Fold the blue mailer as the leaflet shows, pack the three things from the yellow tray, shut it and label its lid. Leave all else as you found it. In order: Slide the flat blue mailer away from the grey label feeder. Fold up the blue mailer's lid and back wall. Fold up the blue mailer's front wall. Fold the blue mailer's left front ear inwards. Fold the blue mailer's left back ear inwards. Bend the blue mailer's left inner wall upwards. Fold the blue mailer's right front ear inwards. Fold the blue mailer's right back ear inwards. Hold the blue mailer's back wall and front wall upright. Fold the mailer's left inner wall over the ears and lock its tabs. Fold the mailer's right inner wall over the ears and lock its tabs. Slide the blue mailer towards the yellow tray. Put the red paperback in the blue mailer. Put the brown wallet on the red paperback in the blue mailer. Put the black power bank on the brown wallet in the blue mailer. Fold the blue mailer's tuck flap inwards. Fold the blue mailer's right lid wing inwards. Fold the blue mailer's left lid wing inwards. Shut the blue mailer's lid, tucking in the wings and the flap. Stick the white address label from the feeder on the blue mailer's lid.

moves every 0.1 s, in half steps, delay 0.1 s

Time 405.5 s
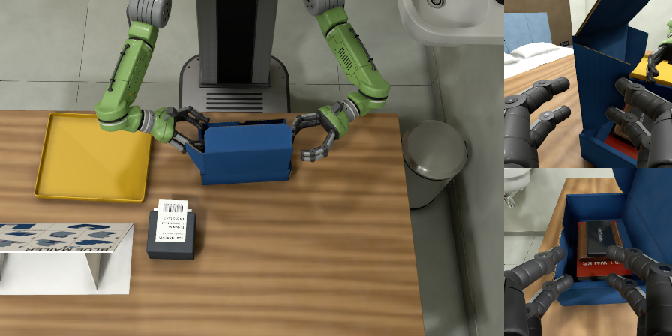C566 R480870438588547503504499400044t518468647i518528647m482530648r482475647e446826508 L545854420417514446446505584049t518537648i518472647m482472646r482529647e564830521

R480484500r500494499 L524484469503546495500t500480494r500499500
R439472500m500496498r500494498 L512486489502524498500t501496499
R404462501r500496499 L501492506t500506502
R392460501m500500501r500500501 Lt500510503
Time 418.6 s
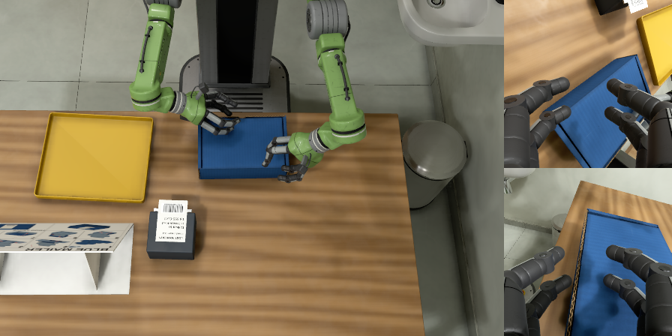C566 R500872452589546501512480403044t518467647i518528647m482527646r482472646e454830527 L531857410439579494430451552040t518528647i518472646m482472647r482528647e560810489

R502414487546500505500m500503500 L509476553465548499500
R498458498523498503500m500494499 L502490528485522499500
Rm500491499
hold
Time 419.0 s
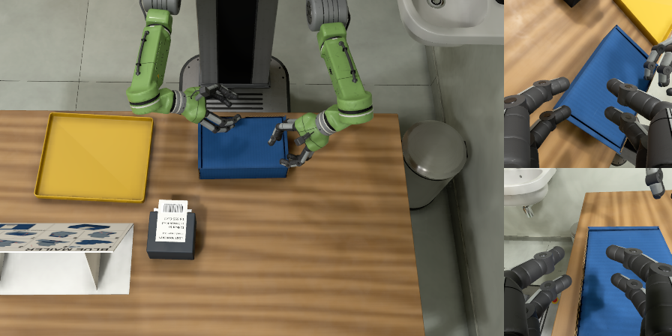C566 R501860450587547513511505401044t518467647i518528647m482535647r482472646e454826520 L533853418439579494448465578040t518528647i518472646m482472647r482528647e561812498

Rm500496500
hold
B498499500
B489495500
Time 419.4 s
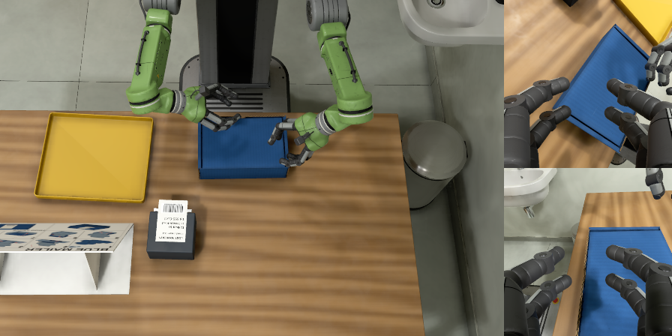C566 R501860451587547513512505401044t518467647i518528647m482528647r482472646e454826519 L533853419439579495448465578040t518528647i518472646m482472647r482528647e561812498

B476488500
B463481499
B456477499
R492496512 B457478499
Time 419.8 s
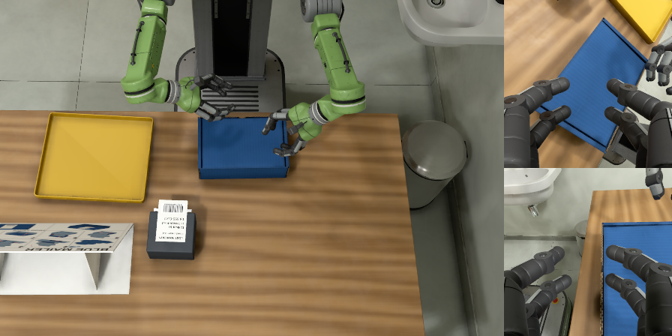C566 R497860458587547513512506401044t518467647i518528647m482528647r482472646e449826529 L529853426439579495448464578040t518528647i518472646m482472647r482528647e556812508

B465482500
Re501484494 B478489500
Re499486496
hold
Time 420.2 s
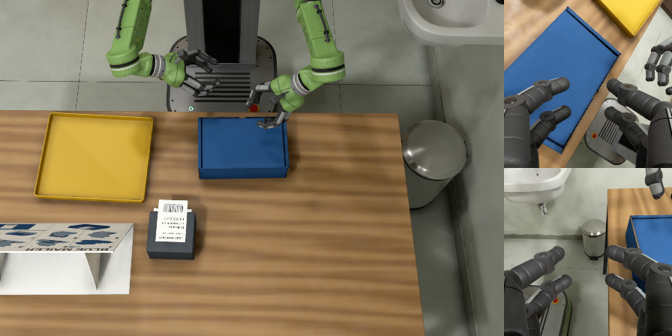C566 R486859477588546512511505401044t518467647i518528647m482528647r482472646e441826543 L519851445439579494448466578040t518528647i518472646m482472647r482528647e548812522

hold
R500500502
hold
hold
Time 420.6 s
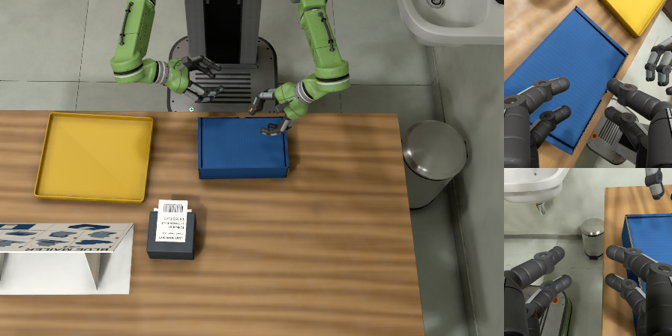C566 R489860473587547513512506401044t518467647i518528647m482528647r482472646e441824543 L521854441439579496448464578040t518528647i518472646m482472647r482528647e548812522

hold
hold
hold
hold
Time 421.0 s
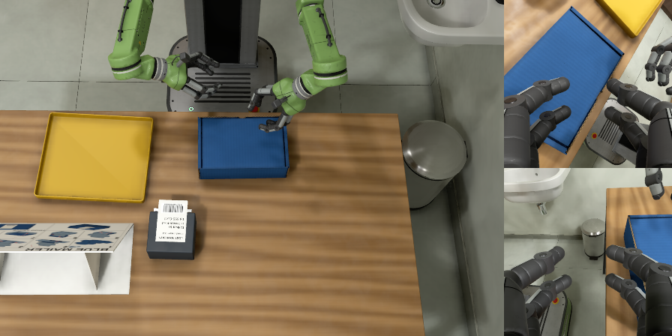C566 R488860475587547513512505401044t518467647i518528647m482528647r482472646e441824543 L520852443439579495448465578040t518528647i518472646m482472647r482528647e548812522

R467492458493504507500t500505500i500496500m500495500r500504501 L512496481477506499500t500495500i500504500m500505500r500496500
R434484416484510513500t500511500i500495500 L523492463452510495500t500494500i500509500r500495500
R425482393476514521500t500512500i500495500m500495500r500505500 L527494454442512496500t500494500i500504500m500505500r500495500
R431488390471520528500t500506500i500495500m500495500r500506500 L529496451442512496500t500495500i500504500m500505500r500495500
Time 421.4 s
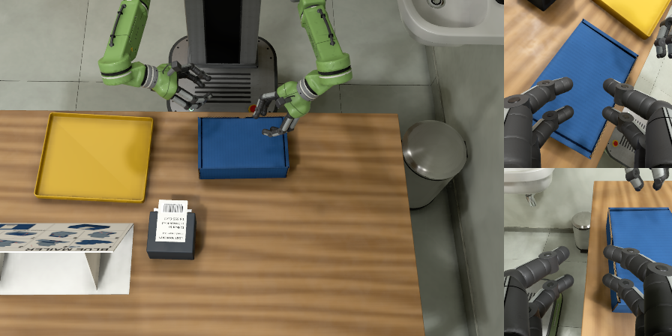C566 R479858462585553505507499400033t518475647i518524647m482524647r482475647e439823537 L524852436440577481452484586030t518523647i518477646m482476647r482525647e549815523

R445496389461528539500t500503499i500496499m500496499r500505499 L531496451442512496500i500504500m500505500r500495500
R459502390448534547500t500509497i500487496m500486496r500514496 L530496455446510497500t500498499i500502499m500503499r500497499
R473506399441538553500t500502499i500498499m500497499r500503499 L519496474465506497500t500492497i500510497m500510497r500490497
R484512409438540556500t500506499i500493498m500492498r500508498 L509496492t500498500i500501500m500502500r500498500
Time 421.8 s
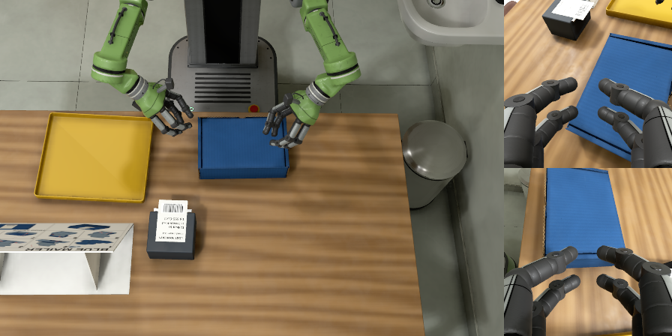C566 R468859437564571471492469405015t518484645i518515644m482515645r482485645e438824530 L529851425439567458460520590021t518518646i518481646m482481646r482519646e551823526

R490514412436540558500t500496501i500505502m500505502r500495502 Lt500496499i500506499m500506498r500494499
R491516416438540558500t500497501i500504502 Lt500504502i500497502m500496502r500503502
R492516420441538553500 Lm500496501
R495516425445534550500
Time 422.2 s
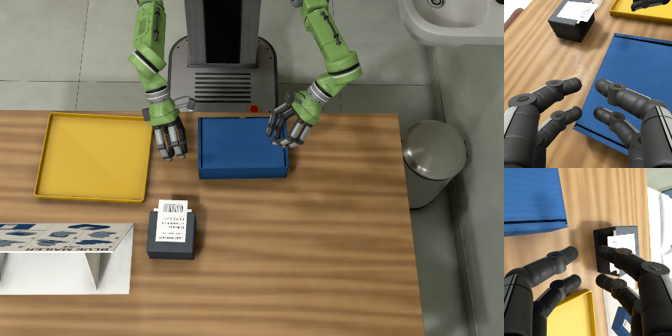C566 R464863417520567429490429430020t518482646i518518646m482517646r482483646e445833537 L530851425439566456460522589016t518516646i518484646m482485646r482516646e551824526

R500510449459524537500 Lt500501500
R504502481477510517500e512522500 Le500498498
hold
hold
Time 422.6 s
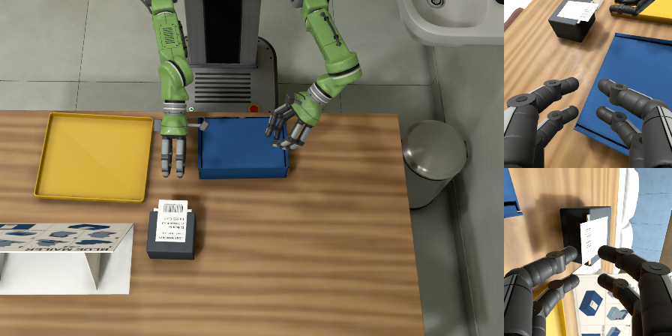C566 R463864407498551414499414449021t518481646i518519646m482519646r482481647e449839537 L530851424439566456460522589020t518518647i518482647m482482646r482518647e551824526

hold
R500500502
R499506496496500501500e502488498 Le500488500
R498534478488500500500e502498489 Le500486500
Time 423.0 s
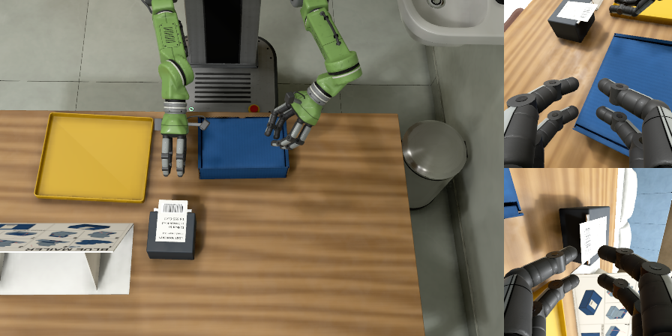C566 R463864407498550414499413450021t518481646i518519646m482519646r482481647e449839537 L530851425439566456460522589020t518518647i518482647m482481646r482518647e551824526

R496558458480500500500
R496562440478500500500
R496542431478498500500
R498524441
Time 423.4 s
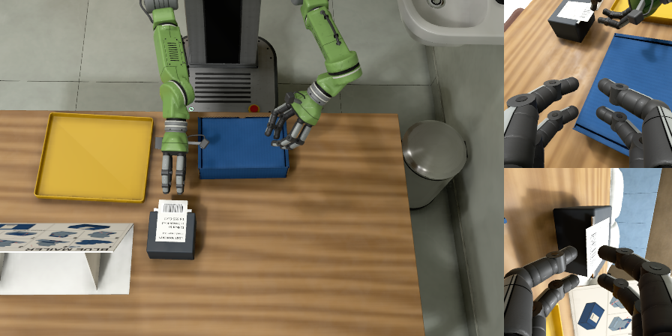C566 R462874396497538407499407462021t518481646i518519646m482519646r482481647e450840531 L530851425439566456460522589020t518518647i518482647m482481646r482518647e551822527

R500508459
R500498482
R500498498
hold
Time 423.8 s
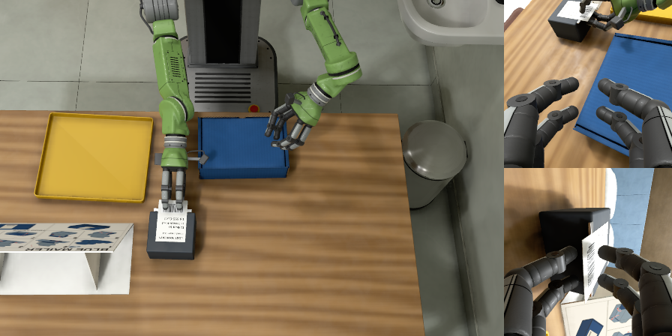C566 R462877388498534406499406466021t518481646i518519646m482519646r482481647e451838522 L530851425439566456460522589020t518518647i518482647m482481646r482518647e551822527

hold
hold
hold
Rt500504500i500496500m500495500r500505500
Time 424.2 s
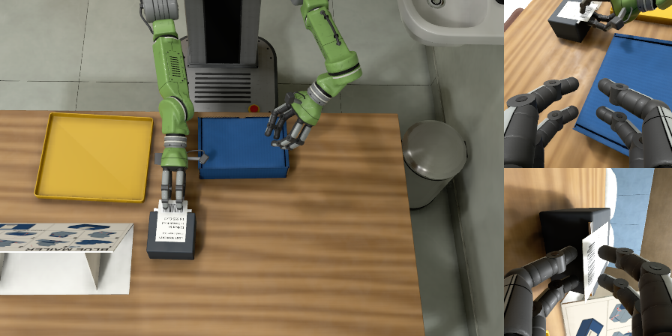C566 R462877389498535406499406465021t518481646i518519646m482519646r482481647e451838522 L530851425439566456460522589020t518518647i518482647m482481646r482518647e551822527

R498498502
Rt500504500i500495500m500495500r500505500
Rt500504500i500495500m500495500r500505500
Rt500504500i500495500m500495500r500505500
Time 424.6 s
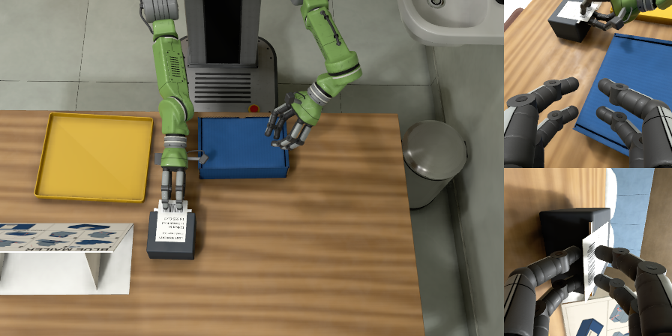C566 R462877389498535406499406465013t518486646i518514646m482514647r482486647e451838522 L530851425439566456460522589020t518518647i518482647m482481646r482518647e551822527

Rt500504500i500495500m500495500r500505500
Rt500504500i500495500m500495500r500505500
Rt500504500i500495500m500499500r500505500
Rt500504501i500499500r500505500
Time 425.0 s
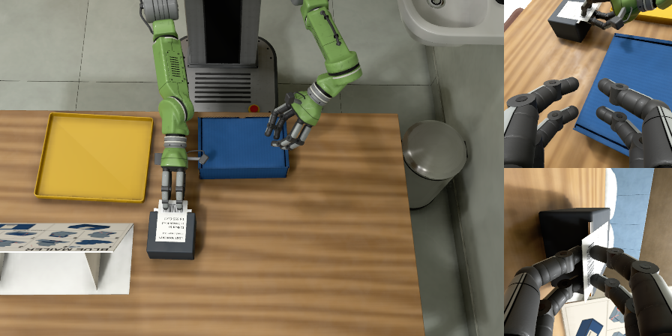C566 R462877388498534406499406466003t518490646i518510647m482509647r482491647e451838522 L530851425439566456460522589020t518518647i518482647m482481646r482518647e551822527

Rt500504501i500501500m500501500r500503500
Rt500501499i500494498m500494498r500504498
Rt500504496i500489495m500489495r500509495
Rt500506496i500486494m500486494r500511494
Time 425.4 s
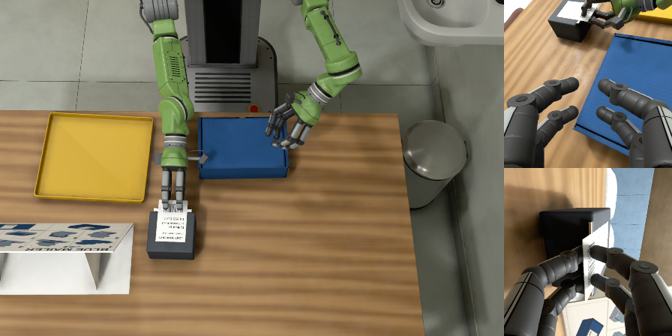C566 R462877388498534406499406466000t518493647i518509647m482509647r482495647e451838522 L530851425439566456460522589020t518518647i518482647m482481646r482518647e551822527

hold
R499492506t500506497
R499482506
R499466515
